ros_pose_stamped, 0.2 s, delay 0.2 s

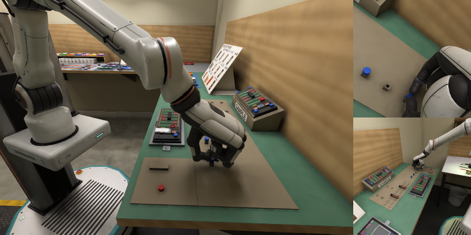R 722 -2 839, 0 1 -100, 94 34 0, 0, tips 24 51 154, 26 79 157, 9 63 90, -14 59 80, -31 59 73. Base. Camera 749 -343 1143, -32 83 -46, 93 37 1
pose: {position: {x: 0.7218, y: -0.0024, z: 0.8386}, orientation: {x: -0.574, y: -0.819, z: -0.003, w: 0.002}}
gripper: {position: 0.0000}
thumb: {thumb_x: 0.0244, thumb_y: 0.0512, thumb_z: 0.1543}
index: {index_x: 0.0260, index_y: 0.0792, index_z: 0.1567}
middle: {middle_x: 0.0090, middle_y: 0.0627, middle_z: 0.0899}
ring: {ring_x: -0.0139, ring_y: 0.0588, ring_z: 0.0805}
little: {little_x: -0.0310, little_y: 0.0592, little_z: 0.0729}
base: {forward: 0.0000, left: 0.0000, turn_left: 0.000}

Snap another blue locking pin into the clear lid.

pose: {position: {x: 0.7219, y: -0.0018, z: 0.8344}, orientation: {x: -0.574, y: -0.819, z: -0.003, w: 0.002}}
thumb: {thumb_x: 0.0264, thumb_y: 0.0630, thumb_z: 0.1490}
index: {index_x: 0.0281, index_y: 0.0684, index_z: 0.1511}
middle: {middle_x: 0.0090, middle_y: 0.0640, middle_z: 0.0887}
ring: {ring_x: -0.0148, ring_y: 0.0603, ring_z: 0.0792}
little: {little_x: -0.0308, little_y: 0.0599, little_z: 0.0724}
base: {forward: 0.0001, left: 0.0000, turn_left: 0.000}
